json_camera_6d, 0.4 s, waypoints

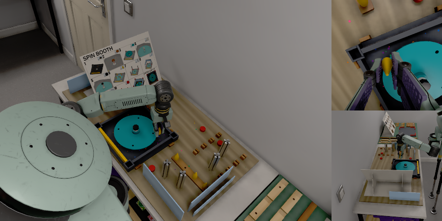R -30 92 1159, -9 67 73, -94 18 -28, 18. Base. Camera 1023, 9 -67 -74
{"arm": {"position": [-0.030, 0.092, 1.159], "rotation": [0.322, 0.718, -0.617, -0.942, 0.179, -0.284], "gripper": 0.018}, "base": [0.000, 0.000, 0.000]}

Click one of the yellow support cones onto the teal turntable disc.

{"arm": {"position": [-0.056, 0.072, 1.181], "rotation": [0.353, 0.717, -0.602, -0.931, 0.206, -0.301], "gripper": 0.009}, "base": [0.000, 0.000, 0.000]}
